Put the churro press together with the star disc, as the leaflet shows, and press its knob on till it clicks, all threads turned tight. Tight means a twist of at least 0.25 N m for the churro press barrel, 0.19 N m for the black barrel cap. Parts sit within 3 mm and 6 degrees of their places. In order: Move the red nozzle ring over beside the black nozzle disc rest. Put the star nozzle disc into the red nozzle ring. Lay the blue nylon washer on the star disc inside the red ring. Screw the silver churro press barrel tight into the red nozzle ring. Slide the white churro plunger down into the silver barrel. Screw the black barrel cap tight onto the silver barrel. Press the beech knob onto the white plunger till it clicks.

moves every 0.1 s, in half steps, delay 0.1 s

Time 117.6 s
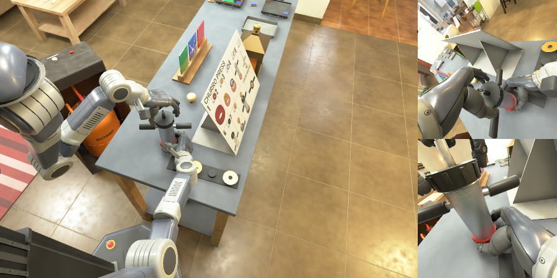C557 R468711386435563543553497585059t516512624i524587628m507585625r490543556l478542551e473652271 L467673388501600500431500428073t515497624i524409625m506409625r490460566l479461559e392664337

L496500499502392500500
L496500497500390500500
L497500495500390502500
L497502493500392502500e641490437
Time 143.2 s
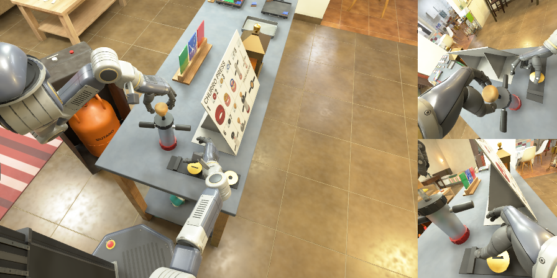C557 R492699370435563543553496585086t515496624i523597625m506597625r490540566l478539560e485653255 L466658388500600500411500454048t514486624i525423625m507424625r490458556l478459551e381653364

L499470496r500502507l501502506
L498454498500498500500l500501503
L496444497i500497500
L480446497500498500500r500500502l500500502
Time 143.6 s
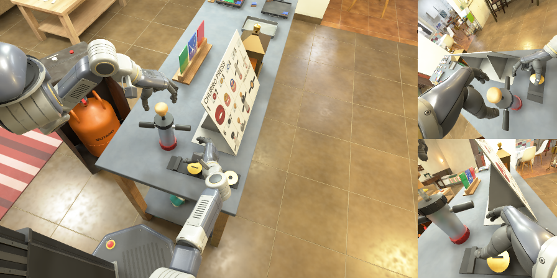C557 R492699370435563543553496585086t515496624i523597625m506597625r490540566l478539560e485653255 L466651387500600500412500453075t515499624i524409625m507408625r490460563l478460556e383650370

L458452495r500500502
L431458490500498500500t500499500r500500502e447474491
L411466489500498500500r500500502l501500502e428478461
L409478488500498500500e421482440
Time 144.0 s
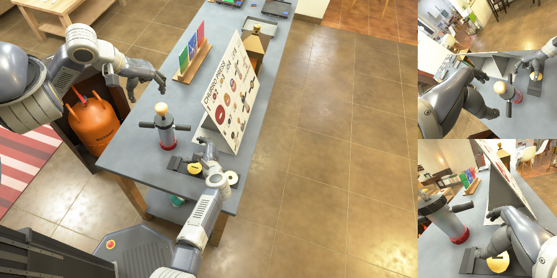C557 R492699370435563543553496585086t515496624i523597625m506597625r490540566l478539560e484653255 L452640386500600500412500452076t515499624i524407625m507408625r490460565l478461558e374643372

L419488490e437492432
L442502494e465506435
L466512496e479508446
L485510495e487502469
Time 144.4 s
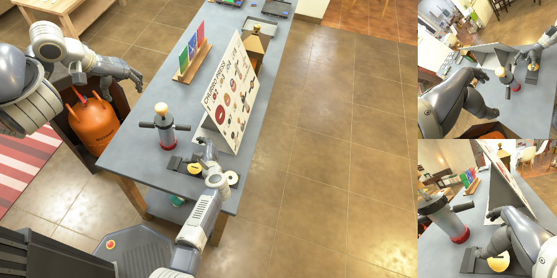C557 R492699370435563543553496585086t515496624i523597625m506597625r490540566l478539560e485653255 L439640385500600500413500452076t515499624i524407625m507408625r490460566l479460559e364643358

hold
hold
hold
hold
